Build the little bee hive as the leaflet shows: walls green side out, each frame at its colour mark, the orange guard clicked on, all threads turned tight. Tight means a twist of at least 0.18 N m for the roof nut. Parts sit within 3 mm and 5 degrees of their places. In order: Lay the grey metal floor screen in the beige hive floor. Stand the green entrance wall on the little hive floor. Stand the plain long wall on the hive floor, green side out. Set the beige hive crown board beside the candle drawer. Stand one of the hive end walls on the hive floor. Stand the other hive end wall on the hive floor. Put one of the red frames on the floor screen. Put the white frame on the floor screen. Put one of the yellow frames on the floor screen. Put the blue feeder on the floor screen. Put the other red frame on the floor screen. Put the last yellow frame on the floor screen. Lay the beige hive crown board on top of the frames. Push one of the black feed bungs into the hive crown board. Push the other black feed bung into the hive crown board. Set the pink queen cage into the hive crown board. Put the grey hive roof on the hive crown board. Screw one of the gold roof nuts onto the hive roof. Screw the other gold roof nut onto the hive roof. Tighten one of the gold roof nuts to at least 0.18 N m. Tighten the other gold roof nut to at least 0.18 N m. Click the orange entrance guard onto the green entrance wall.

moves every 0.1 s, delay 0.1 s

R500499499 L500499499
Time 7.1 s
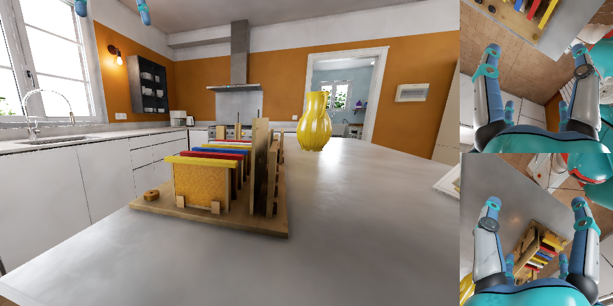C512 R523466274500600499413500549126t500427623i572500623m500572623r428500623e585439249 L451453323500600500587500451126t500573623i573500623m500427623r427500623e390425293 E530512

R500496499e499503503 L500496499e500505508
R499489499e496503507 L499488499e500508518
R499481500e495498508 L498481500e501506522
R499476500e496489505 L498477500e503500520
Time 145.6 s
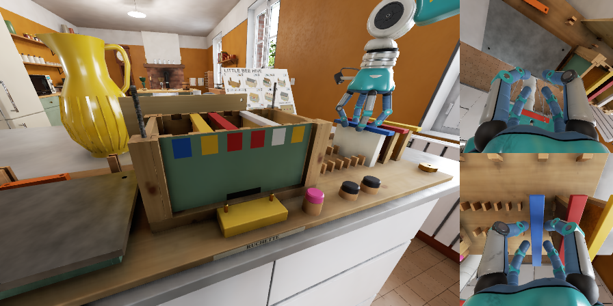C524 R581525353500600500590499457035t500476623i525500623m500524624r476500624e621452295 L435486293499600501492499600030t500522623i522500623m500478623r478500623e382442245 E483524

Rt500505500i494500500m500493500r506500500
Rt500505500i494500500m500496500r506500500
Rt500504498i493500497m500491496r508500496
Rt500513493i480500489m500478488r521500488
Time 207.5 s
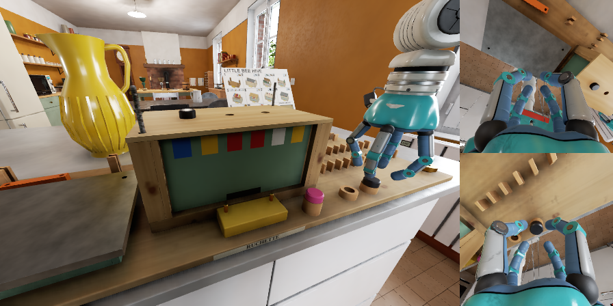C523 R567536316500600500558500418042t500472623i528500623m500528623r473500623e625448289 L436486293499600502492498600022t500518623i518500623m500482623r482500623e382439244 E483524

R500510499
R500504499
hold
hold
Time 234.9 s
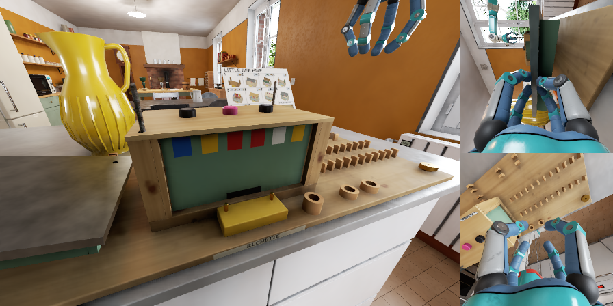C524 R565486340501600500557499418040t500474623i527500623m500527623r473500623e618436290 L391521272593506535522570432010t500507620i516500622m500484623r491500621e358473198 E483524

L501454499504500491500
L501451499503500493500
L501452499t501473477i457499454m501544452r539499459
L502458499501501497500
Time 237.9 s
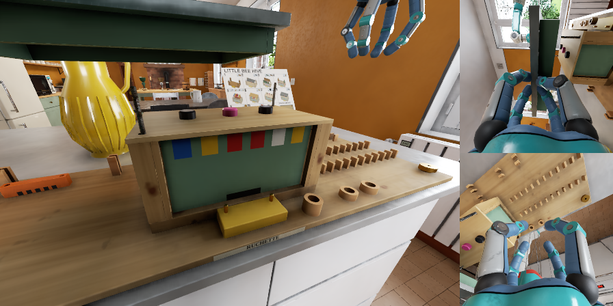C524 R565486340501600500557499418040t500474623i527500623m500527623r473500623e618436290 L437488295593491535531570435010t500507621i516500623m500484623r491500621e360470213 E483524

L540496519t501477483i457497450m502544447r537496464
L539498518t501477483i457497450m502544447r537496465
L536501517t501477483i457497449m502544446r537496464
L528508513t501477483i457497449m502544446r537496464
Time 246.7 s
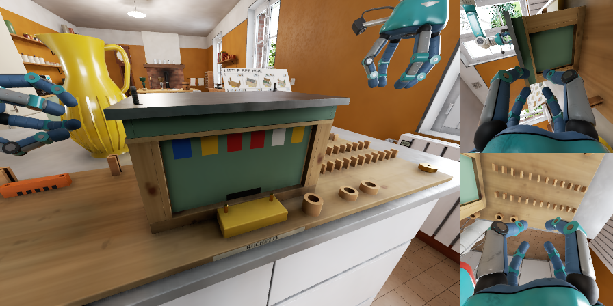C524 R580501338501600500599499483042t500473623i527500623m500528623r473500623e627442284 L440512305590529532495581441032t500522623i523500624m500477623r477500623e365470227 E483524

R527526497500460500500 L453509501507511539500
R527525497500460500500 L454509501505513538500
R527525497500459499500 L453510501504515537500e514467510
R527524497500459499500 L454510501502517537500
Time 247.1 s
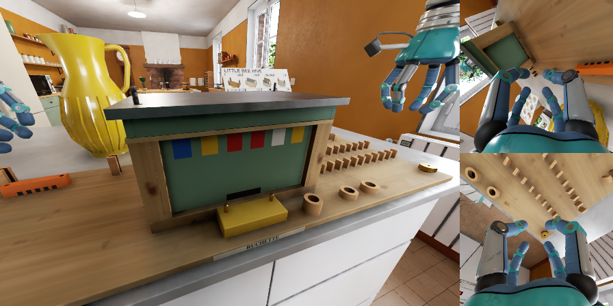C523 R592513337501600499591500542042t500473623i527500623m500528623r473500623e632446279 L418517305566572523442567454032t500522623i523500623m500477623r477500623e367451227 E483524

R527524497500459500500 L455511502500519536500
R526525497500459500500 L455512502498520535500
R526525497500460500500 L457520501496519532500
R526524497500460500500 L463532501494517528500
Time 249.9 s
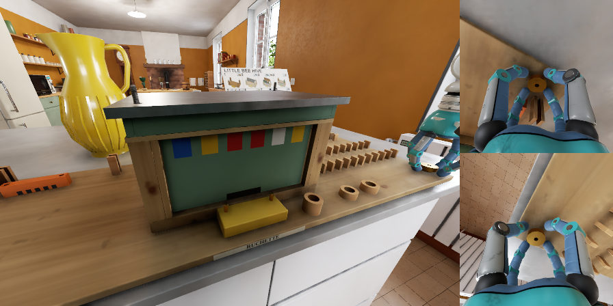C523 R615545334501600499491501600036t500476623i525500623m500525623r475500623e636453276 L385545306500600500400500492035t500524623i525500624m500475624r475500623e380450246 E483524

Rt500505500i496500500m500495500r504500500 Lt500494500i494500500m500506500r505500500
Rt500505500i496500500m500495500r504500500 Lt500499500i494500500m500506500r505500500
Ri496500500m500497500r504500500 Lm500501499r501500499
Rt500500499i496500500m500500499r499500500 Lt500491496i488500494m500513494r511500495
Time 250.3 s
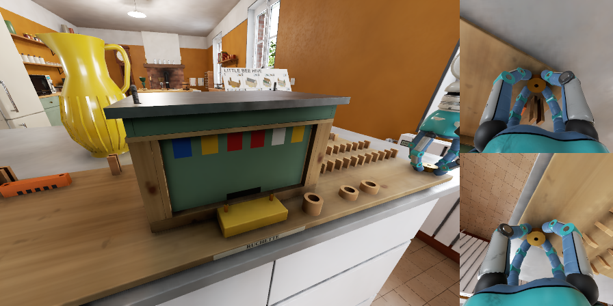C523 R615545334501600499491501600027t500481624i521500623m500521624r478500623e636453276 L385545306500600500400500492027t500520624i520500624m500479624r479500624e380450246 E483524

Rt500500499i496500500m500500499r499500500 Lt500482491i478500487m500523487r522500488
Rt500505498i496500498m500493497r506500498 L500499500t500477487i471500480m500530481r529500482
Rt500513495i487500494m500482493r517500493 Lt500479488i473500483m500529482
Rt500517492i481500489m500477488r523500488 Lt500481489
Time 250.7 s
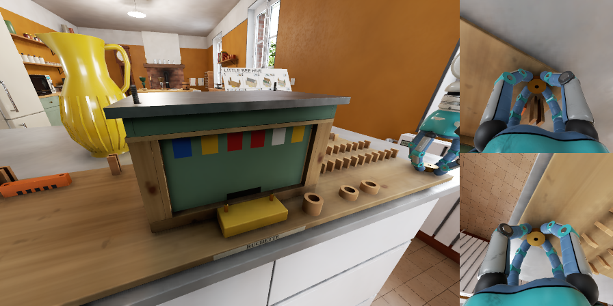C524 R615545334501600499491501600027t500481623i518500623m500521623r478500623e636453276 L385545306500600499400500492023t500517623i516500622m500480623r479500623e380450246 E483524

R500496499m500478489r522500489 L500494499i475500484m500530481r529500482
R500491499i482500490r521500489 L500486499
R500477499 L501479499
R500460499 L501474499
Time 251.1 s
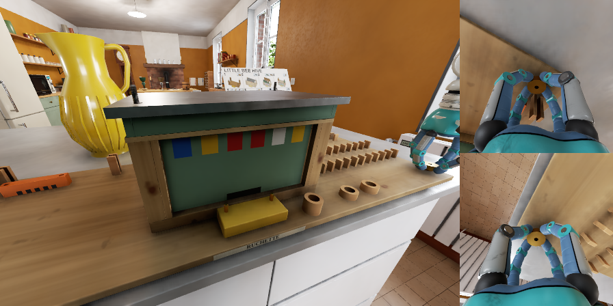C524 R615544334501600499491501600024t500483623i517500622m500519623r480500623e636452275 L385542306500600499400500492023t500517622i516500622m500480623r479500623e380449245 E483524

R499449499 L500470499
R498444499t500517491i480500489m499476487r523500487 L500466499i475500485m499529482
R492450500500498500500t500519490i477500487m499473485r526500485 L500458499m499530482e502479490
R481461502500494500500t500520488i475500484m499471482r528500483 L501447500500501500500m499530482e504475488
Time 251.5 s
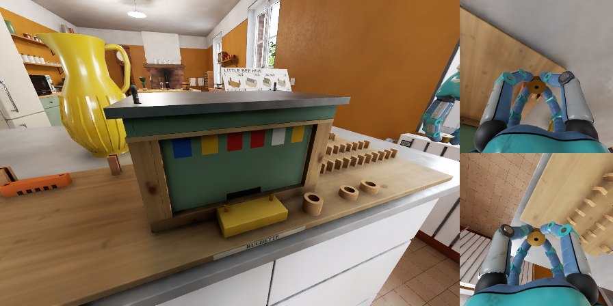C523 R615524334501600499491501600024t500483623i517500622m500519623r480500623e638449269 L385530306500600500400500492023t500517622i516500622m500480623r479500623e379442242 E483524

R467471505500491500500 L501441499i475499485m499530482e504475487
R455478507500488500500m499471483 L501441499i475499485m498530482
R447480507500486500500i475500485m499471483 L505445499i475499485m498530482
R444481507499486500500 L512452498500499500500i475499485m498530481r529499482
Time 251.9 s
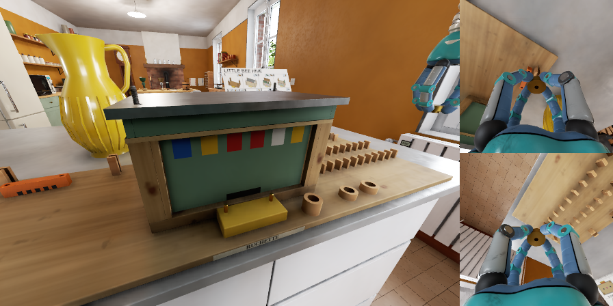C523 R601511336501600499479501598023t500483623i517500622m500519623r481500623e635447273 L385507306500600500400500493023t500517622i516500622m500480623r479500623e381432237 E483524

R444481508500486500500 L525464496500497500500i475499485m498530481r529499482
R444481508500485500500e472490532 L540479493500495500500i475499485m498530481r529499482
R444481507500485500500e469489531 L551491492499494500500i475499485m498530481r529499482
R444480507500485501500e466490530 L556497491499494500500i475499485m498530481r529499482
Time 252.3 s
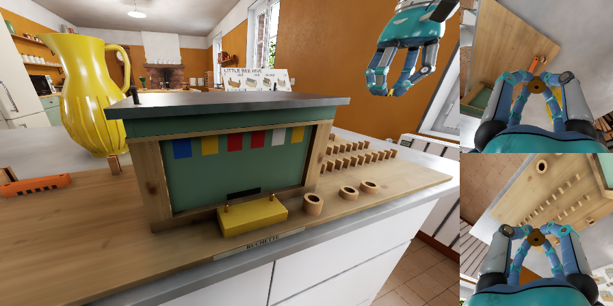C523 R577503340502600499458502591023t500483623i517500622m500519623r481500623e625444287 L396492305500600500401500488023t500517622i516500622m500480623r479500623e385425234 E483524

R444480508500485501500e463491529 L559499491500493500500i475499485m498530481r529499482
R445481508500486500500e460491527 L559499490500493500500i476499485m497530481r529499482
R444481507500486500500e457492525 L559499490500493500500i476499485m497530481r529499482
R445481507500486500500e455493522 L559499490500493500500t499482490i476498485m497530481r529499482
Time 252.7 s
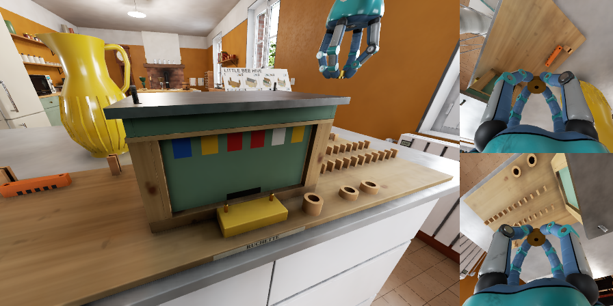C524 R552495343501600499439502579023t500483623i517500622m500519623r481500623e609440299 L421491301500600500402500479023t500517622i516500622m500480623r479500623e393418237 E483524

R448490507501486501500e457497519 L560499490500493500500t499482490i476498485m497530481r529498482
R455506506500488501500 L559499490500493500500t499482490i476498485m497530481r529498482
R468513504500491500500t500520489m499471483 L558499491500494500500t499482490i476498485m497530481r529498482
R482508502501495500500m499471483 L559499491500494500500t499482490i476498485m497530481r530498482
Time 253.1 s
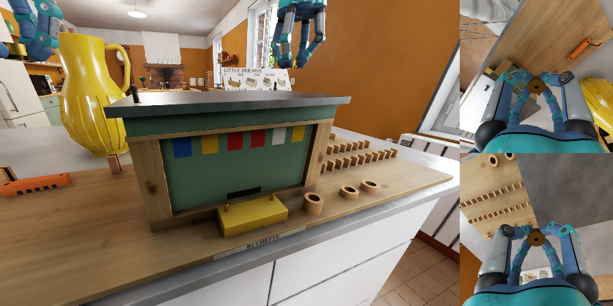C523 R530492346501600499424502565023t500483623i517500622m500519623r481500623e591439308 L447491298500600500405499468023t500517622i516500622m500480623r479500623e407413243 E483524

R493501500m499471483 L555503490500494500500t499482490i476498486m497530481r530498482
R498498499m499471483 L549508491500494500500t499482490i476498486m497530481r530498482e540495509
Rm499471483 L535509494500496500500t499482490i476498486m497530481r530498482e535495505
Rm498471483 L519505497500498500500t499482490i476498486m496530481r530498482e523496501
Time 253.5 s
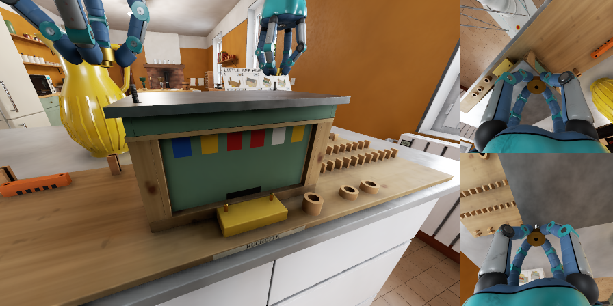C523 R524495347501600500421501562023t500483623i517500622m500519623r481500623e586440310 L470494295499600499408499460023t500517622i516500622m500480623r480500623e424410248 E483524

Rm498471483 L508500498t499482490i476498486m496530481r530498482e511497499
Rm498471483 Lt499482490i476498486m496530481r530498482
Rm498471483 Lt499482490i476498486m496530481r530498482
Rm498471483 Lt499482490i476498486m496530481r530498482
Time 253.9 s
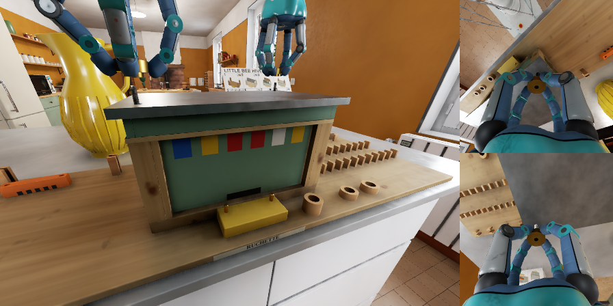C523 R524495347501600500421501562023t500483623i517500622m500519623r481500623e586440310 L476495294499600499409499458023t500517622i516500622m500480623r480500623e431409248 E483524

Rm498471483 Lt499482490i476498486m496530481r530498482
Rm498471483 Lt499482490i476498486m496530481r530498482
Rm498471483 Lt499482490i476498486m496530480r530498481
Rm498471483 Lt499482490i476498486m496530480r530498481
Rm498471483 Lt499482490i477498486m496530480r529498481
Rm498471483 Lt499482490i477498486m496530481r529498482
Rm498471483 Lt499482491i477497487m496530481r529498482
R501500499500499500500m498471483 L500500499t499482490i477497486m496530480r529498482
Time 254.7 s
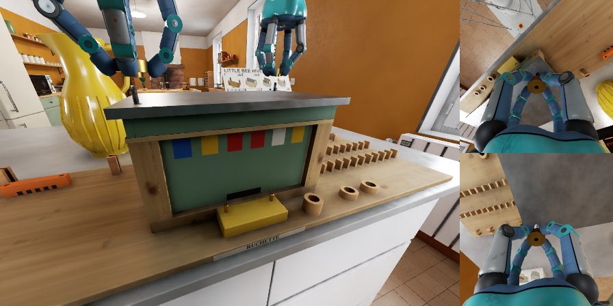C524 R524495347501600500421501562023t500483623i517500622m500519623r481500623e586440310 L476495294499600499409499458023t500517623i517500622m500481623r480500622e431409248 E483524

R501502499m498471483 L500501499501500499500t499482490i477497486m496530480r529498482
R501504499m498471483 L499503499502500498500t499482490i477497487m496530481r529498482
R501504499m498471483 L498503500502500498500t499482490i477497487m496530481r529498482
R501503499m498471483 L498502500502500499500t499482490i477497487m496530481r529497482
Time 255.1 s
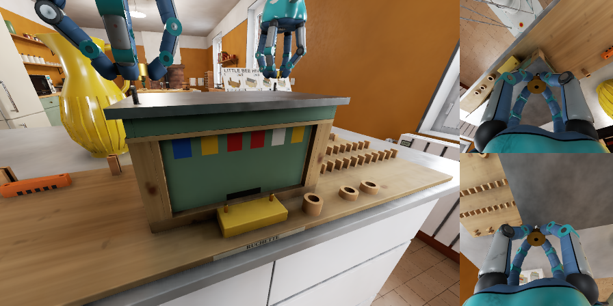C524 R524496347501600499421501561023t500483623i517500622m500519623r481500623e586441310 L475496294501600501409501458023t500517623i517500622m500481623r480500622e430409247 E483524

R501502499m498471483 L499501499t499482490i477497487m496530481r529497482
R501501499m498471483 L500501499t499482491i477497487m496530481r529497482
R499500499m498471483 L499500500t499482490i477497487m496530481r529497482
Rm497471483 Lt499482490i477497487m496530481r529497482
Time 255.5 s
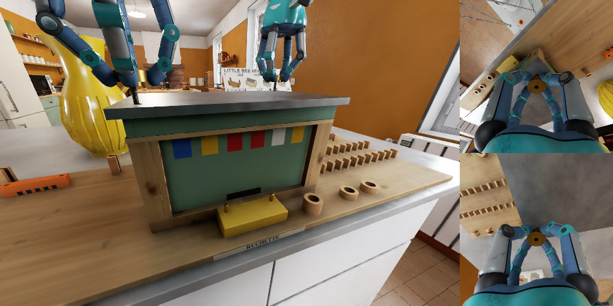C523 R525498347501600500421501561023t500483623i517500622m500519623r481500623e587441310 L475497294502600502409502458023t500517623i517500623m500481623r480500622e429409247 E483524

R498500499m497471483 L498500499t499482490i477497487m495530481r530497481
Rm497471482 L498500498t499482490i477497487m495530481r529497482
R500498497m497471482 L500499497t499482490i477497487m495530481r529497482
R501498496m497471482 L501499497t499483490i477497487m495530480r529497481
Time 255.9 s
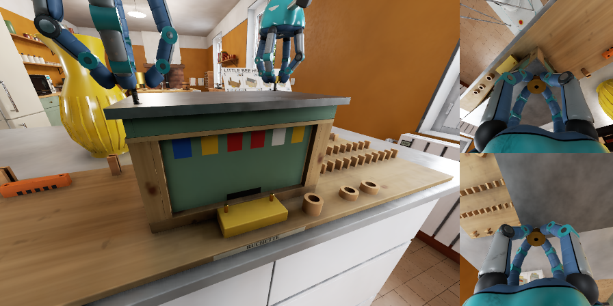C524 R524498347501600499421501561023t500483623i517500622m500519623r481500623e586441310 L474498294502600502409502458023t500517623i517500623m500481623r480500622e429409247 E483524

R502498497500499500500m497471482r528500482 L502499497t499483490i478497487m495530480r529497482
R502498498t499520489m497471483 L502499498t499483490i478497487m495530480r529497482
R502498499t499520489m497472483 L502499499t499483490i478497487m495530480r529497482
R501499500t499520489m497471483 Lt499483490i478497487m495530480r529497482
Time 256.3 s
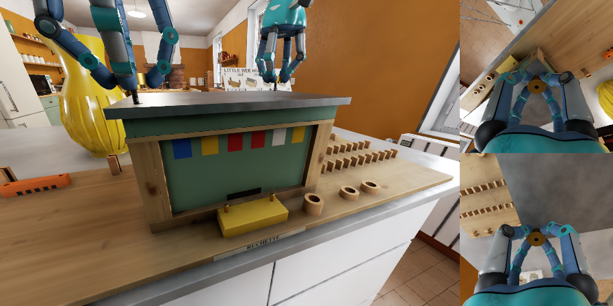C524 R525498347501600499420501560023t500483623i517500622m500519623r481500622e587441310 L475498294501600502409502458023t500517623i517500623m500481623r480500622e429409247 E483524

Rt499520489m497471483 Lt499483491i478497488m495530481r529497482
R500499499t499520489m497471483 L500499499t499483491i478497488m495530481r529497482
R500500498t499520489m497471483 L500501498t499483491i478497488m495530481r529497482
R500501498t499520489m497471483 L500501498t499483491i478497488m495530481r529497482
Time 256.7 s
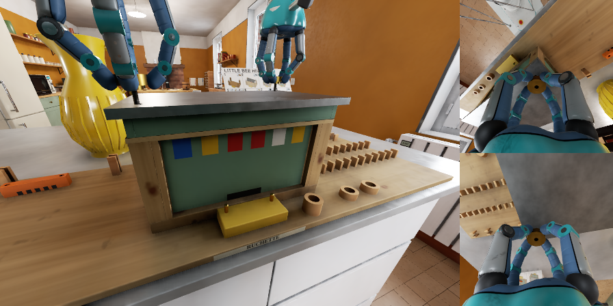C524 R524499347501600499420501560023t500483623i517500622m500519623r481500622e587442310 L475498294502600502409502458023t500517623i517500623m500481623r480500622e429409248 E483524

R501501499t499520489m497471483 L500501499t499483491i478497488m495530481r529497482
Rt499520489m497471483 Lt499483491i478497488m495530481r529497482
Rt499520489m497471483 Lt499483491i478497488m495530481r529497482
Rt499520489m497471483 Lt499483491i478497488m495530481r529497482
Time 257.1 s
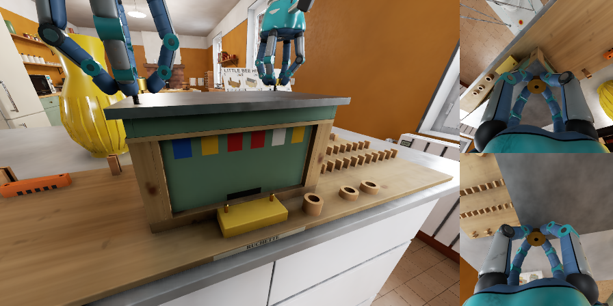C524 R524500347501600499420501560023t500483623i517500622m500519623r481500622e587442310 L474499294502600502409502458023t500517623i517500623m500481623r480500622e429409248 E483524

Rt499520489m497471483 Lt499483491i478497488m495530481r529497482
Rt499520489m497471483 Lt499483491i478497488m495530481r529497482
R500499499t499518490i478501487m497474485r526501485 L501499498t499485492i481496489m494528482r527497484
R500501499t499517491i479501488m496475486r524501486 L501501498t499486493i483496491m494526484r525497485
R500503499t499516491i481501489m496477487r523501487 L500503499t499487494i484496492m494525485r524497487
R501504498t499515492i482501490m496477488r522501488 L500504499t499488494i485496493m494524486r523497487
R500503499500506500500i482501491m496478489 L500503498500506500500t499488494i486496493m494524486r523497487
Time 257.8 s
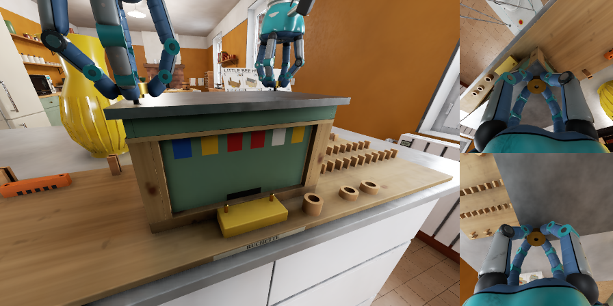C524 R524501347501600499420501560023t500483623i517500622m500519623r481500622e587443310 L474500294502600502409502458023t500517623i517500623m500481623r480500623e430409248 E483524

R501500499500517500500t499514493i483501491m496478489r521501489 L500501498500516500500t499488495i487496494m494523487r522497488
R501500499500530500500t499514493i483501491m497479489r521501489 L500500498500529500500t499489495i487496494m494523487r522497488
R500500499500542500500t499514493i483501491m497479489r520501489e498494498 L499500499500542500500t499489494i488496494m494523487r522497488
R500500499499550500500t499514493m497479489 L499500499500550500500t499489494i488496494m494522487r522497488
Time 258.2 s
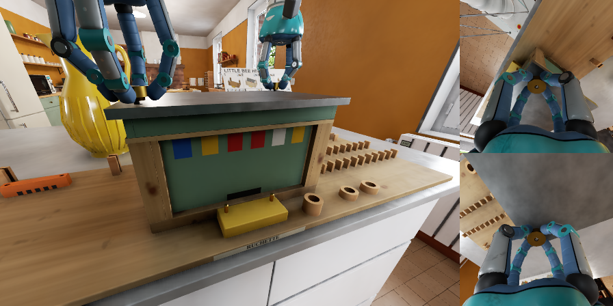C524 R524501347501600499443501582023t500483623i518500622m500519623r481500622e587443310 L474501294502600502401502488024t500518623i517500623m500481623r479500623e427412250 E483524

R500500499499553500500t499514493m497479489 L499500499500552500500t499489495i488496495m494522488r522497489
R500500499500552500500i484501492m497479490r520501490 L499500499500552499500t499489495i488496495m494522488r522497489
R501500499500552501500t499514493i484501492m497479490r520501490e499492497 L499500499500552499500t499489495i488496495m494522488r522497489
R501500499500553501500t499514493i484501492m497480490r520501490 L499500500500552500500t499489495i488496495m494522488r522497489
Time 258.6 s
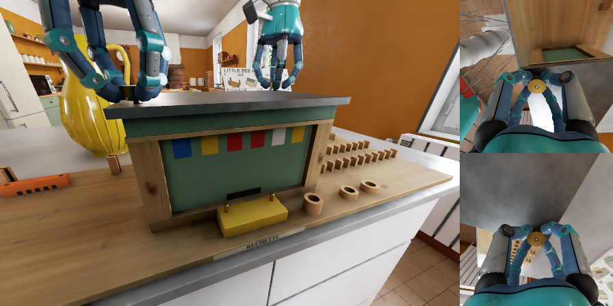C524 R524501347500600499517501599023t500483623i518500622m500519623r481500622e585440310 L474501295503600500420503560024t500518623i517500623m500481623r479500623e419418254 E483524

R501500499499552500500t499514493m497480489 L499500500500552500500t499489495i488496495m494522488r522497489
R501500499499552500500t499514493m497479489r520501489 L499500500500553500500t499489495i488496495m494522488r522497489
R501500499500553501500t499514493m497480489e498492497 L499500500500553500500t499489495i488496495m494522488r522497489
R501500499500552501500t499514493i483501492m497480490r520501490 L499500500500552500500t499489495i488496494m494521488r522497488
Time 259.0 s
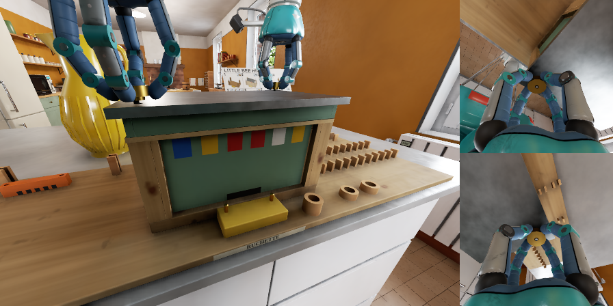C524 R524501347499600499582501558023t500483623i518500622m500519623r481500622e585437308 L474501295502600498485502599024t500518623i517500623m500481623r479500623e415426258 E483524

R501500499499552500500t499514493i483501492m497480490r519501490 L499500500500552500500t499489495i488496494m494521488r522497488e496512506
R501500499499553500500t499514493m497480490 L499500500500552500500t499489495i488496495m494522488r522497489
R501500499500553500500t499514493i483501491m497480490r519501490e496490496 L500500500500552500500t499489495i489496495m494522488r522497488
R501500499500552500500t499514493m497480490r519501490 L500500500500552500500t499488495i488496495m494522488r522497488
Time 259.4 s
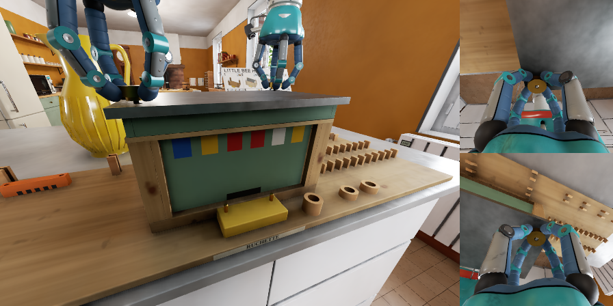C523 R524501348498600500599502483024t500482623i518500622m500519623r481500622e584433307 L475501295500600497558502582024t500518623i517500623m500481623r479500623e413431261 E483524

R501500499500552500500t499514493m497480490 L500500499500553500500t499488495i488496495m494521489r522497489
R501500498499552501500t499514493m497480490 L500500499500552500500t499488495i488496495m494521489r522497489
R501500498499553501500t499514493m497480490e494490495 L500500499500552500500t499488495i488496495m494522488r522497488
R501500498500552500500t499514493m497480490 L500500499500552500500t499488495i488496495m494522488r522497488e498509503
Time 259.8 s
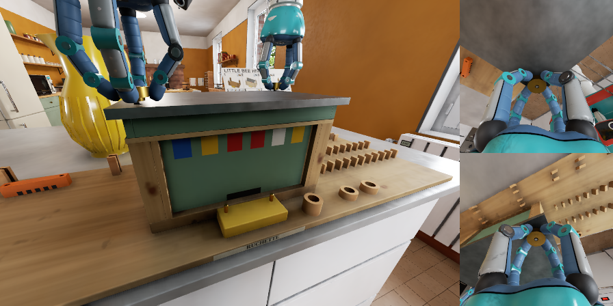C523 R525502348498600501558502419024t500482623i518500622m500519623r481500622e582429305 L475501295498600499598502518024t500519623i518500623m500481623r480500623e412437264 E483524

R501500498500552500500t499514493m496480490 L500500499500552500500t499488494i488497494m494521488r522497488
R501501498499553500500t499514493m496480490 L500500499500552501500t499487494i488497494m494521488r523497487
R500501498499553500500t499514493m496480490 L500500498500552501500t499487494i488497494m494521488r522497488
R500500498499552500500t499514493i484500492m496480490e494494497 L499500498500552500500t499487494i487497494m494520489r522497488
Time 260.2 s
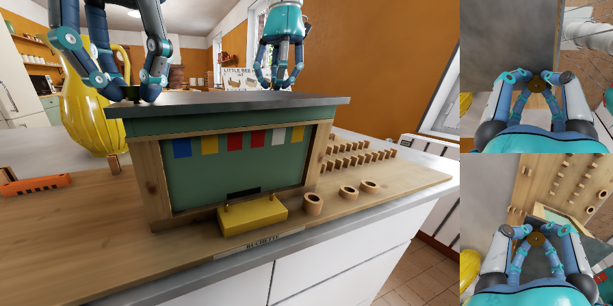C523 R525501348500600502484502401024t500482623i517500622m500519623r480500622e579425303 L475501295497600501583503444024t500519623i518500623m500481623r481500622e411441265 E483524

R500500498500552501500t499514493m496480490r520500490e497498499 L499500499500552500500t499487494i487497494m494520489r522497488
R500501498500552500500t499514493m496480490e498500500 L500500498500552500500t499487494i486497494m494520489r521497488
R500501498499552500500t499514493m496480490e499502502 L499500498500552500500t499487494i486497494m494521489r520497489
R500501498499552500500t499514493m496480490 L499500498500551501500t499487494i486497494m494520489r520497489
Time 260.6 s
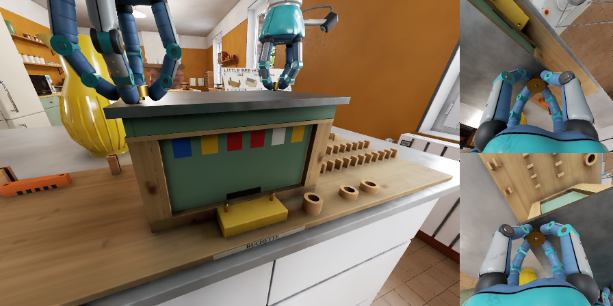C523 R525501347501600502420502441024t500482623i517500622m500519623r480500622e577423302 L475501295499600503520503402024t500518623i519500623m500481623r482500622e409445266 E483524

R500501498500553501500t499514493m496480490 L499500498500551501500t499487494i485497494m494521489r521497489e497507501
R500501498500546500500t499514493m496480490 L499500498500546500500t499487494i485497494m494520489r520497489
R500501498499536500500t499514493m496480490 L499500498500536500500t499488494i485497493m494521489r520497489
R500501498499523500500t499514493m496480490 L499500498500523501500t499488494i485497493m495521489r519497490
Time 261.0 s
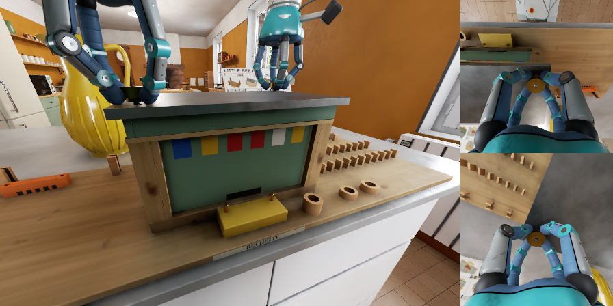C524 R525502347502600501400502508024t500483623i517500622m500519623r480500622e575421301 L475501295501600503452503412024t500518623i519500623m500481623r482500622e407449266 E483524

R500501498500510500500t499514493m496480490 L499500497500510501500t499488494i484497493m495521489r520497489
Rt499514493m496480490 Lt499488494i484497493m495521489r519497490
Rt499514493m496480490 Lt499488494i485497493m495521489r518497490
Rt499514493m496480490 L499500498t499488494i484497493m495521489r518497490
Rt500507497i492500497m498490496r511500496 Lt499494497i492498497m497511495r510498496
Rt500499500i499500500m500499500r501500500 Lt500499500i499500500m500501500r501500500
Rt500498500i501500500m500501500r499500500 Lt500502500i501500500m500499500r499500500
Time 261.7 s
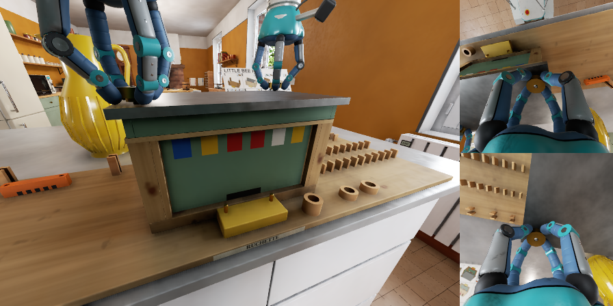C524 R525502347502600501403502523024t500482623i518500622m500520623r480500623e573420300 L475501294501600504440503420025t500518623i519500623m500480623r481500622e407450267 E483524

Rt500497500i503500500m500502500r498500500 Lt500503500i503500500m500498500r498500500
Rt500497500i504500500m500503500r497500500 Lt500504500i504500500m500497500r497500500
Rt500492500i509500500m500508500r492500500 Lt500508500i508500499m500493499r491500500
Rt500491500i509500501m500511500r491500500 Lt500509500i510500499m500491499
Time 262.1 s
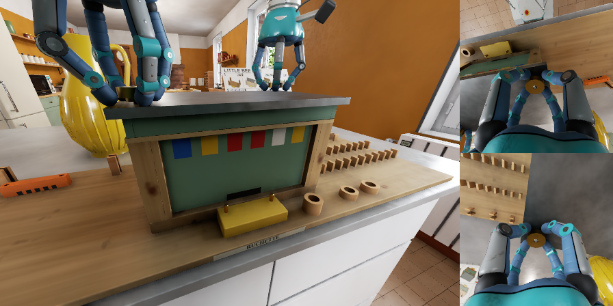C524 R525502347502600500403502522030t500479623i521500622m500522623r477500623e573420300 L475502294500600503440503420032t500522623i522500623m500477623r479500622e407450266 E483524

Rm500511500r494500500 Li509500500m500494500r494500501
Rm500509500r498500500 Li504500500r497500501
Ri502500500m500506500
R500498499500494500500i502500500 L501498499500494500500i499500500r499500500
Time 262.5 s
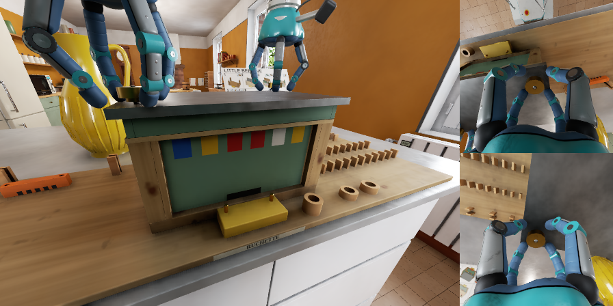C524 R525502347502600500402502522049t500471623i528500623m500533623r470500623e573420300 L475502294500600503440503420046t500530623i531500623m500470623r471500623e407450266 E483524

R501498500500484500500i502500500m500501500 L501498499499484500500m500501500
R501497500500470500500m500496500 L501498499499471500500
R501497501499456500500m500495500 L501497499499458500500
R500496501499448500500 L501496499499450500500
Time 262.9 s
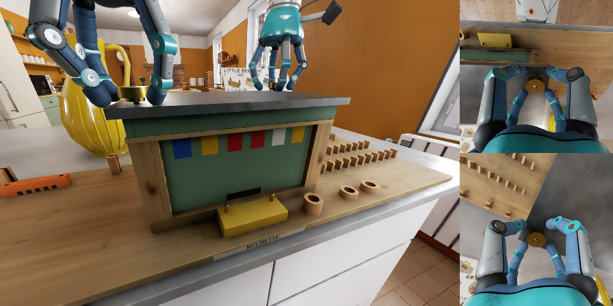C524 R525502347502600500401502489050t500470623i530500623m500533623r470500623e575422301 L475501294500600502468502405046t500530623i530500623m500470623r471500623e407449266 E483524

R500496501500446500500 L501496500499448499500e503488497
R500497500500446500500 L501497500500448499500
R500498499500447499500 L501498499500449500500
R500498499501447499500 L501499499500449500500
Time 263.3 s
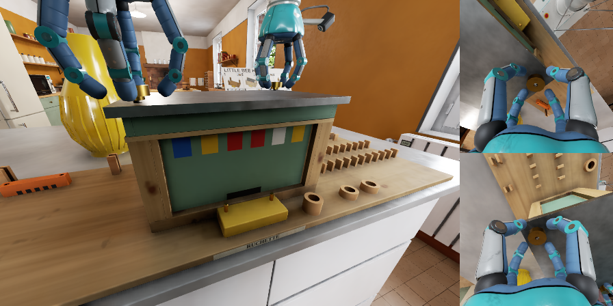C524 R525501348502600500439501421046t500470623i530500623m500530623r470500623e579426304 L475500294500600501543501410046t500530623i530500623m500470623r470500623e409444265 E483524

R501499499501446500500 L500499499500449500500
R501499499500446500500 L500498499500448500500
R501498499500446500500e506507503 L501498498500448500500e504487496
R500498499501446500500 L500499499500448501500
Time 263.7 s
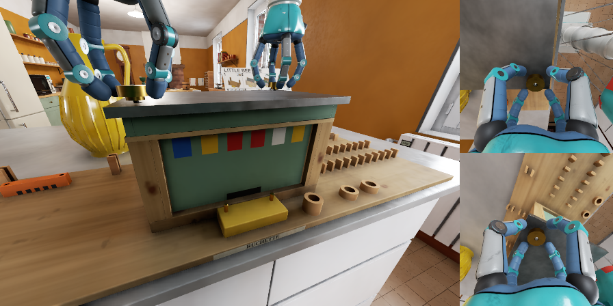C524 R525501348501600501514501401046t500470623i530500623m500530623r470500623e582431306 L475500294500600500594500465046t500530623i530500623m500470623r470500623e409441264 E483524

R500498498501446500500 L500499499500448501500
R501499499501446499500 L501499499501448500500
R500499500501446499500 L501498499501448500500
R500499499500446500500e504506502 L500498499500448500500e505486495
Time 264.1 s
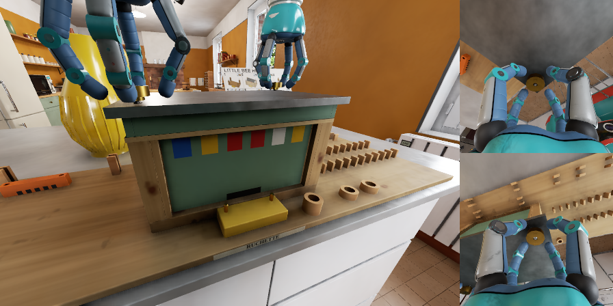C524 R525501348500600502581501441046t500470623i530500623m500530623r470500623e585434307 L475500294500600500591500541046t500530623i530500623m500470623r470500623e411435263 E483524

R500498499500446500500 L500499499500448500500
R501498499501446500500 L501499499500448500500
R501499499501447499500 L501499498500449500500
R501499499500446499500 L501498499500448500500
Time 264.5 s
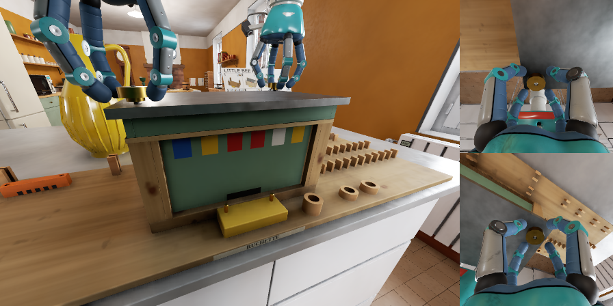C523 R525501348499600502598501518046t500470623i530500623m500530623r470500623e587437308 L475501294500600500537500593046t500530623i530500623m500470623r470500623e413430261 E483524

R500498499500446500500e501507502 L500498499500448501500e509485493
R500498499500446500500 L500499499500448501500
R500498499501446500500 L501499499500449500500
R500499499501446499500 L501499499500449500500
